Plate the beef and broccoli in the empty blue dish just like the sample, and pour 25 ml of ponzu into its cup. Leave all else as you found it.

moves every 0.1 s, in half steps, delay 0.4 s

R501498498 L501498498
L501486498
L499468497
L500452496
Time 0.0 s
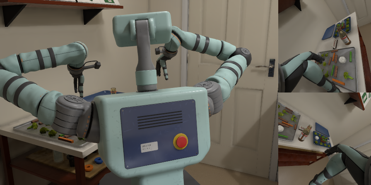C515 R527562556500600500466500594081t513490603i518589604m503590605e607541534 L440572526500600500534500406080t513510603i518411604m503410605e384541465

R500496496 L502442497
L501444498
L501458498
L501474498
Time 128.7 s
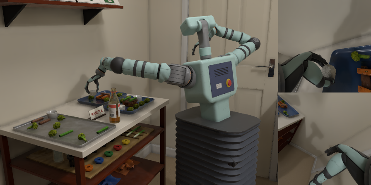C515 R608560745500600500432500574081t513490603i518589604m503590605e693541715 L425609679501600500595500532039t512487604i520437605m505435605e475558616

L501498498
hold
hold
hold
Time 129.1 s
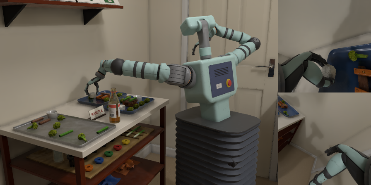C515 R608560744500600500432500574081t513490603i518589604m503590605e693541715 L425612680500600500595500531038t512487604i520437605m505435605e475559617

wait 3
L500496496
hold
Lt501495500
hold
L501498498
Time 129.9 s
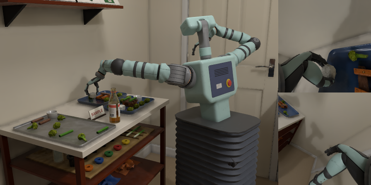C515 R608560744500600500432500574081t513490603i518589604m503590605e693541715 L425612680500600500595500531038t512487604i520437605m505435605e475560617

L503504499
L503514499
L501524498
L502530497
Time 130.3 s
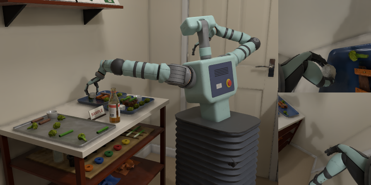C515 R608560744500600500432500574081t513490603i518589604m503590605e693541715 L425612679500600500595500531038t513487604i520437605m505435605e475559616

L502528497
L501524498
L501516498
L501510498t500497500i500501500m500502500
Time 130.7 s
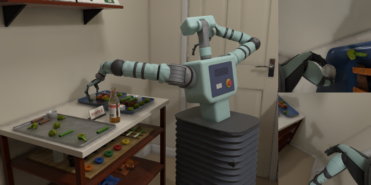C515 R608560744500600500432500574081t513490603i518589604m503590605e693541715 L425616680500600500595500531038t513487604i520437605m505435605e474561617

Lt500499500m500501500
Lt500501500i500499500m500499500
Lt500501500i500498500m500498500
Lt500502500i500498500m500498500
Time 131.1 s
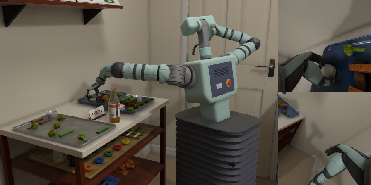C515 R608560744500600500432500574081t513490603i518589604m503590605e693541715 L425622680500600500595500531038t513487604i520437605m505436605e474564617

Lt500503500i500497500m500497500
Lt500505500i500494500m500495500
hold
Lt500502500
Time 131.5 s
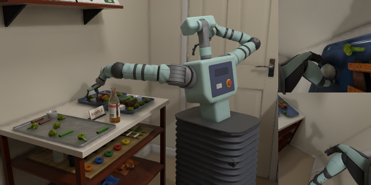C515 R608560744500600500432500574081t513490603i518589604m503590605e693541715 L425623680500600500595500531040t513488604i520436605m505434605e474565617

Li500498500
Lt500502500i500497500m500498500
L504498497
hold
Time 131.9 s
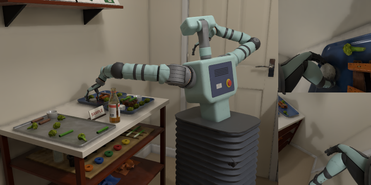C515 R608560744500600500432500574081t513490603i518589604m503590605e693541715 L425623680500600500595500531049t513492604i520431605m505430605e474565617

hold
L503496499
hold
hold
L501472498
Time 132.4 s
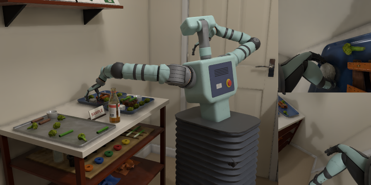C515 R608560744500600500432500574081t513490603i518589604m503590605e693541715 L425623680500600500595500531054t513494604i520427605m506427605e474565617

L500444491
L496426466e498458467
L490422435
L486442403
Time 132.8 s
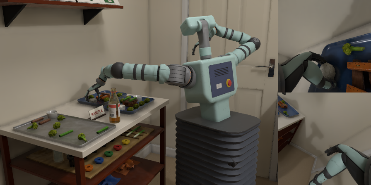C515 R608560744500600500432500574081t513490603i518589604m503590605e693541715 L425622680500600500595500531055t513494604i520427605m506427605e474565617

L480468379t500499500i500502500
L478486371500498500500t500495500i500504500m500502500
L478494371t500498500i500502500
L480498372m500501500
